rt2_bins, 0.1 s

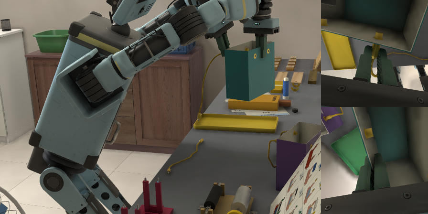R 594 -51 377, 2 0 -100, -80 60 -2, 3. L 476 -23 384, 26 12 -96, -59 -76 -26, 10. Base. Camera 388 -1720 714, -8 95 -29, 100 7 -5

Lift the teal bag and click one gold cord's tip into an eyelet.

0 128 128 128 128 128 128 254 128 128 128 128 128 128 255 128 128 128
